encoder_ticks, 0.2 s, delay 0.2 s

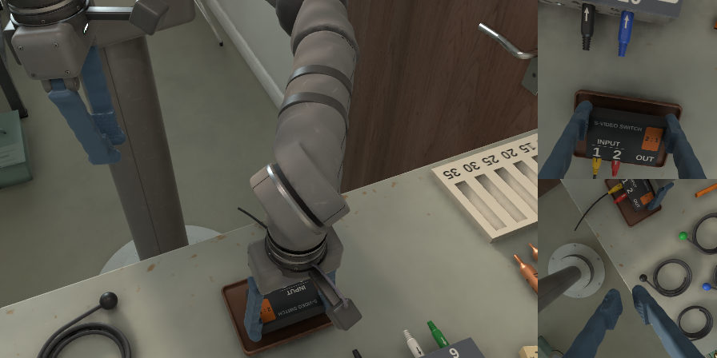R joints 100 31 -72 98 -132 138 135, 504 -113 268, 6 5 -100, 89 -46 2, 14. L joints 87 0 -89 39 -127 110 -4, 672 29 35, -5 1 -100, -14 -99 0, 89. Camera 967 -157 666, -60 32 -73, 48 88 -1
3190,2403,1232,3165,550,3619,3584,14,3033,2052,1037,2497,601,3301,1997,89

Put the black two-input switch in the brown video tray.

3190,2403,1232,3165,550,3619,3584,14,3012,2049,1066,2489,565,3304,1991,104
